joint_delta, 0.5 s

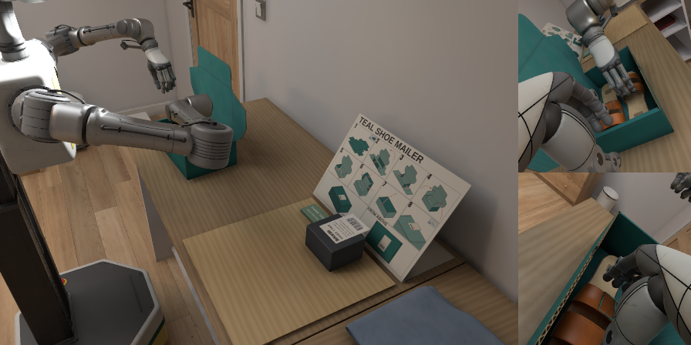R joints 69 44 -81 121 75 -45 -4, 491 29 61, 0 0 -100, -8 100 0, 100, tips 9 -7 133, 25 109 135, 6 109 135, -11 109 132. L joints 25 78 -13 130 107 -66 -26, 487 287 196, 2 -9 -100, -26 96 -9, 35, tips 14 -25 134, 25 -76 135, 6 -77 135, -11 -77 131. Torso joints 699. Base. Camera 143 -1246 857, 37 73 -57, 89 -45 0

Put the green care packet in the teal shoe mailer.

R536613562574535469597482t501510500i500490500m500493500r500489500 L501500499500499500501501t500500500m500501500 B500500500
